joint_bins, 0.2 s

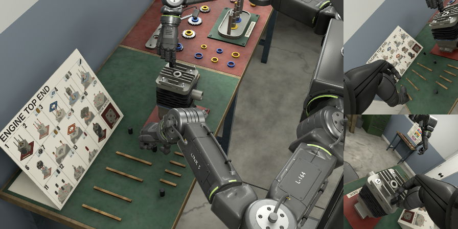R joints 91 30 -93 67 128 -74 -73, 566 -83 1041, 0 4 -100, -25 97 4, 0, tips 5 30 105, 21 45 106, 6 38 58, -8 35 52, -18 34 47. L joints 120 83 -116 128 75 -59 35, 453 290 1072, 0 0 -100, -97 26 0, 11, tips 14 -23 91, 14 -56 92, 5 -36 62, -8 -34 55, -18 -33 50. Torso joints 761. Base. Camera 150 930 1954, 26 -63 -73, -92 -38 1

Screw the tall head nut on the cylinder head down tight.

128 128 128 128 128 128 128 0 128 128 128 128 128 128 128 128 128 128 128 128 128 128 128 128 128 128 128 128 128 128 33 128 128 128 128 128 128 128 128 128 128 128 128 128 128 128 128 128 128 128
